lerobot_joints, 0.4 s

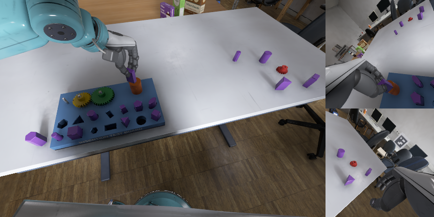R joints 133 77 -110 115 63 -99 93, 487 -464 163, 0 0 -100, 50 -87 0, 35, tips 15 22 124, 21 72 126, 4 72 125. L joints 98 46 -75 124 64 -79 54, 505 121 142, 1 -1 -100, -92 40 -1, 9, tips 16 -36 124, 21 -59 125, 4 -59 125. Torso joints 208. Camera 182 4 428, 55 3 -83, 5 -100 0
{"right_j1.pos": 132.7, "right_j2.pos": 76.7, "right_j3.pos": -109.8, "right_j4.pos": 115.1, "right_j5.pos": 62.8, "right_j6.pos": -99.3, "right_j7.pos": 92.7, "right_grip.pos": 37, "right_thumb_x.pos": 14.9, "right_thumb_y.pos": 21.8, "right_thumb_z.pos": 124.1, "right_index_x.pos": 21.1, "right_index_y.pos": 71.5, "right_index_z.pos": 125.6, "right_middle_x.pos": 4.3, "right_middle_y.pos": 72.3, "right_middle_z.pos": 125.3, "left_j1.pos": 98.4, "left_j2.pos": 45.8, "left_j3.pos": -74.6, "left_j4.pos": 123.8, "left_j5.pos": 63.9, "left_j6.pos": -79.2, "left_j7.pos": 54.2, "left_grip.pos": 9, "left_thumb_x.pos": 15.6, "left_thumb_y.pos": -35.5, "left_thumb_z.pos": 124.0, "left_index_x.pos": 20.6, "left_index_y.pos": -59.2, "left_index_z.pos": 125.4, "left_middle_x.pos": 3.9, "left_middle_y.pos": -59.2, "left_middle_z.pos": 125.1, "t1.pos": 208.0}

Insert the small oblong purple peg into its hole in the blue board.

{"right_j1.pos": 132.8, "right_j2.pos": 76.7, "right_j3.pos": -109.7, "right_j4.pos": 115.2, "right_j5.pos": 62.9, "right_j6.pos": -99.4, "right_j7.pos": 92.6, "right_grip.pos": 36, "right_thumb_x.pos": 15.0, "right_thumb_y.pos": 21.9, "right_thumb_z.pos": 124.1, "right_index_x.pos": 21.3, "right_index_y.pos": 71.1, "right_index_z.pos": 125.2, "right_middle_x.pos": 4.3, "right_middle_y.pos": 72.2, "right_middle_z.pos": 125.3, "left_j1.pos": 93.0, "left_j2.pos": 66.6, "left_j3.pos": -74.2, "left_j4.pos": 137.3, "left_j5.pos": 72.7, "left_j6.pos": -65.8, "left_j7.pos": 33.8, "left_grip.pos": 0, "left_thumb_x.pos": 17.6, "left_thumb_y.pos": -52.7, "left_thumb_z.pos": 118.1, "left_index_x.pos": 20.1, "left_index_y.pos": -47.6, "left_index_z.pos": 121.1, "left_middle_x.pos": 4.2, "left_middle_y.pos": -53.3, "left_middle_z.pos": 122.8, "t1.pos": 207.2}
